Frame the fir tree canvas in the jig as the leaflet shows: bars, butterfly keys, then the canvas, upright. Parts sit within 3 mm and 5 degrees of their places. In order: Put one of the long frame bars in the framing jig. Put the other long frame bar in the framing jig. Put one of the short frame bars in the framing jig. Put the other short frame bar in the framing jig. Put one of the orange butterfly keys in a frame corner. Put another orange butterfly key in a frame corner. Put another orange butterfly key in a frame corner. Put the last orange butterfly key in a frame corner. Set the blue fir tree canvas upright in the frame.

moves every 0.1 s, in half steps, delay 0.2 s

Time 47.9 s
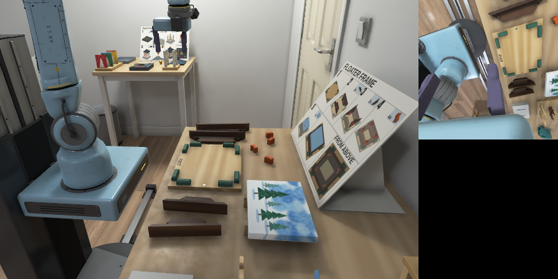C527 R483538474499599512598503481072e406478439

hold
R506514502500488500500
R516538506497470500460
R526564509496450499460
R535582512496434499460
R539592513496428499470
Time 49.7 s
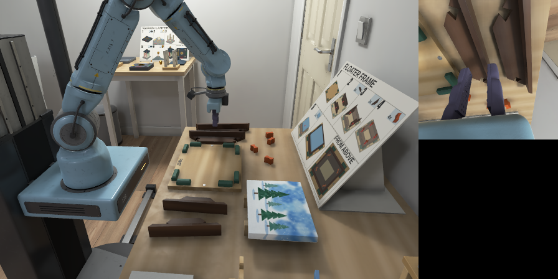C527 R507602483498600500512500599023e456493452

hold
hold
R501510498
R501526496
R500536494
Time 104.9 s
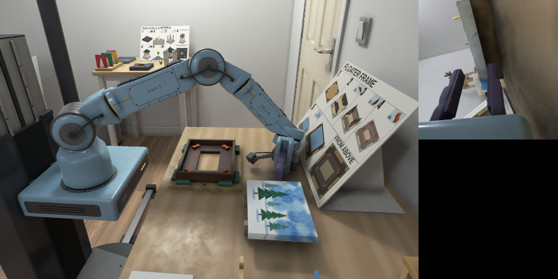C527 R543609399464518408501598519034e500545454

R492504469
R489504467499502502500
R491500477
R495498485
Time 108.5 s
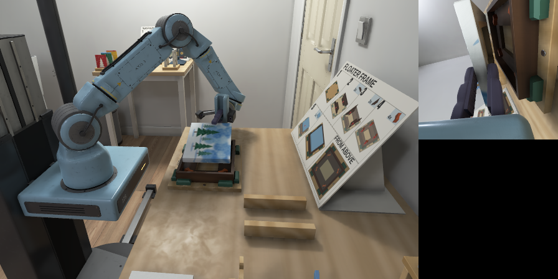C527 R505596458463517409500598518015e475523485

R500518500501500498500
R500514500
R500508500500500500515
hold
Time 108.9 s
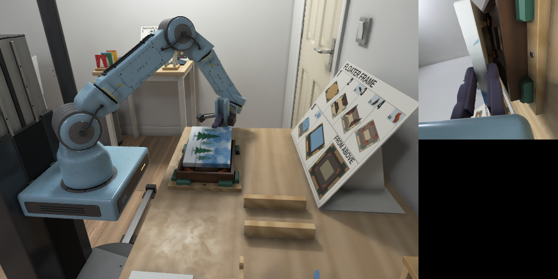C527 R505600458462518409501598519015e477525485

hold
R500500500
R500502500
R499514502e510508495
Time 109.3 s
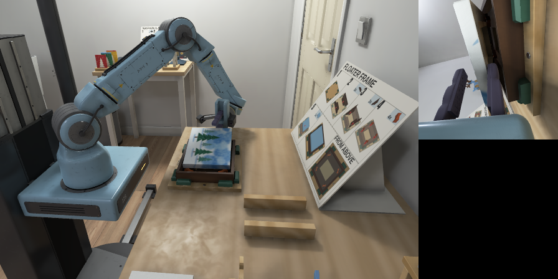C527 R505600458462517409501598518030e478525485

R500524503
R502526501
R500524503
R500516506
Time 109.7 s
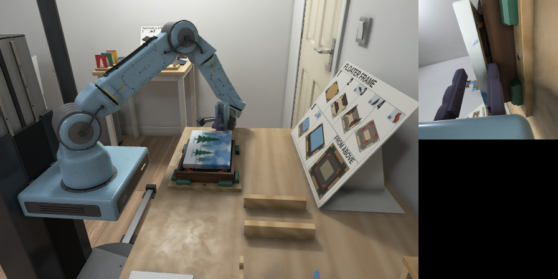C527 R505604458462517409501598518030e479527484

R501510511
R502504523
R502498531502498501500
R499488523505484497500
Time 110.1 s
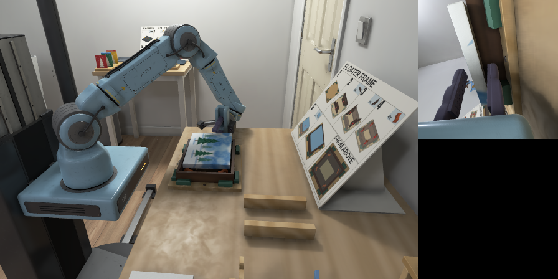C527 R505607460462517409501598518030e481530486

R494480510509470492500
R490476499511464491500
R491480492509468492500
R495488493504482495500
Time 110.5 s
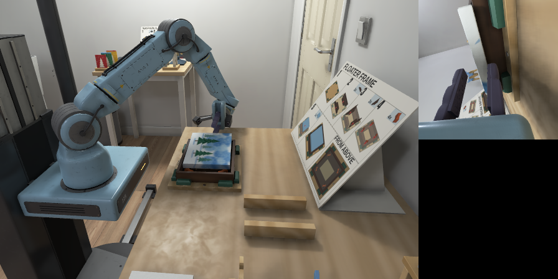C527 R504604464477523405501597523030e477526487

hold
hold
R500500500500500500500
R498500499
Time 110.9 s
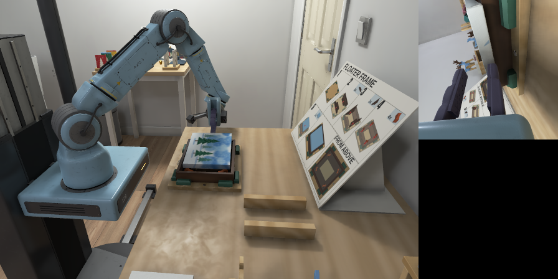C527 R503602463489526404501597526030e472519485

R501500490
R501500480
R501502477
R500500479
R499500480
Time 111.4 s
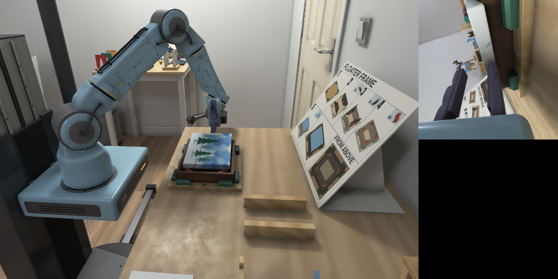C527 R503602461489526404501597526030e472519484

R499500480
R499500486
R499500489
R498500490
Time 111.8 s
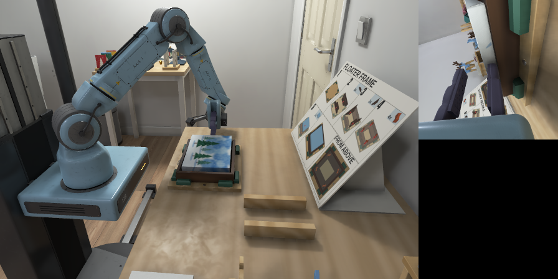C527 R503602457489526404501597526030e473518482

R498500493
hold
hold
R501490517506500500540e494490492
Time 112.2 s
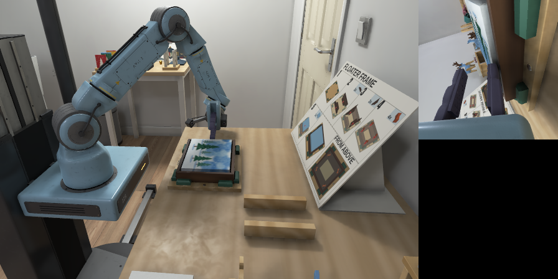C527 R503602455489526404501597526030e473517481

R504476532514500499540e485476487
R506460542528500498540e471454472
R506452542538500496532e463440457
R504444538542500494500
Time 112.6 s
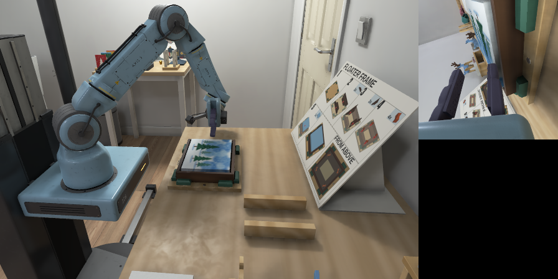C527 R503600458489531406501595531040e472515480

R504442532541500496500
R503450521531500498500
R501462511520500499500
R500480506
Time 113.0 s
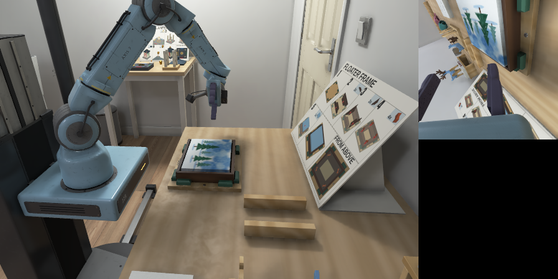C527 R505588467490557419505582557072e463502470

hold
hold
hold
hold
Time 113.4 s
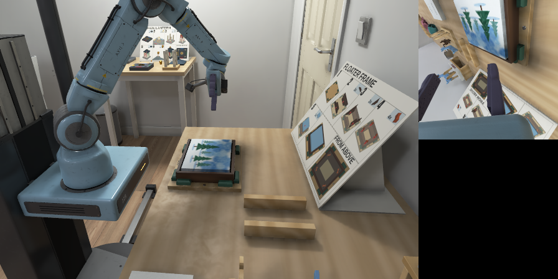C527 R505583468491564424505577564072e459498466

R500500500
hold
hold
hold
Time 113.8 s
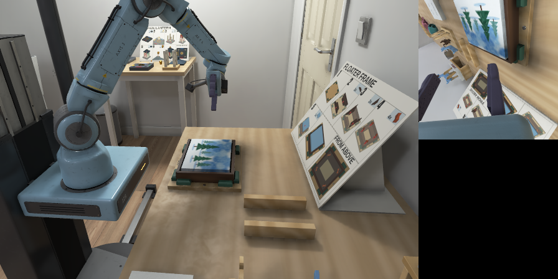C527 R505583468491564424505577564072e459498467

hold
hold
hold
